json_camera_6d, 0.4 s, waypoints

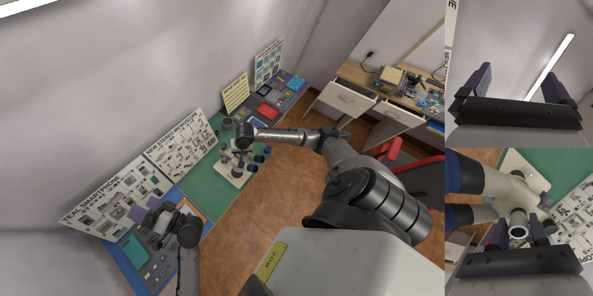R 87 23 736, 0 45 89, -100 8 -4, 39. L -255 189 480, -90 -43 5, -1 -9 -100, 94. Base. Camera 971, 0 -46 -89
{"right": {"position": [0.087, 0.023, 0.736], "rotation": [0.087, 0.889, -0.449, -0.996, 0.079, -0.037], "gripper": 0.039}, "left": {"position": [-0.255, 0.189, 0.480], "rotation": [-0.437, 0.896, -0.081, -0.006, -0.094, -0.996], "gripper": 0.094}, "base": [0.000, 0.000, 0.000]}

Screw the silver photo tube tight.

{"right": {"position": [0.087, 0.023, 0.737], "rotation": [0.741, 0.597, -0.307, -0.671, 0.661, -0.336], "gripper": 0.025}, "left": {"position": [-0.255, 0.189, 0.480], "rotation": [-0.437, 0.896, -0.082, -0.007, -0.094, -0.996], "gripper": 0.094}, "base": [0.000, 0.000, 0.000]}
